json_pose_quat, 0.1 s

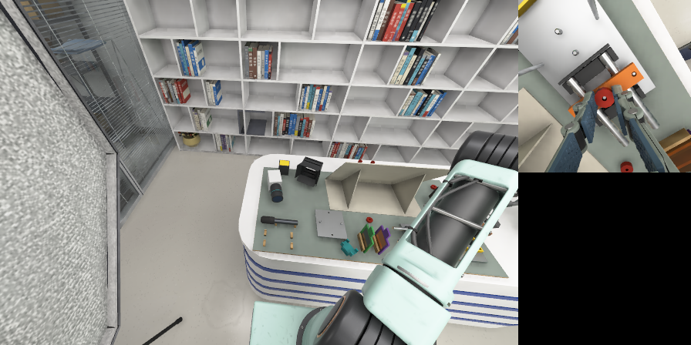R 430 -467 84, 0 0 -100, -93 38 0, 24. Base. Camera 0 144 786, 69 7 -72, 11 -99 0
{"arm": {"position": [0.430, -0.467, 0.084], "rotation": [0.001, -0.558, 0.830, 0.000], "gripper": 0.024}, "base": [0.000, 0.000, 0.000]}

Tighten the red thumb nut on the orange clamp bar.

{"arm": {"rotation": [-0.003, -0.373, 0.928, 0.001], "gripper": 0.012}}
